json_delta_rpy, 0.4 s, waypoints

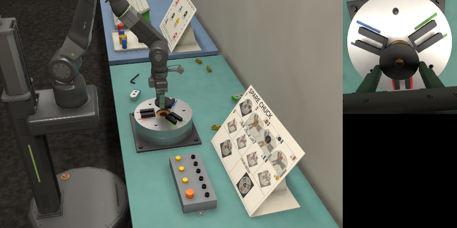R 439 -157 157, 0 0 -100, 0 -100 0, 71. Base. Camera 230 -1480 1051, 15 80 -59, 98 -19 0

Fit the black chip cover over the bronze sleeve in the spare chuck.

{"arm": {"position": {"x": 0.4, "y": -0.5, "z": -6.9}, "rotation": {"roll": -0.2, "pitch": -0.1, "yaw": -0.1}, "grip": 0.55}, "base": {"forward": 0.1, "left": -0.2, "turn_left": 0.0}}
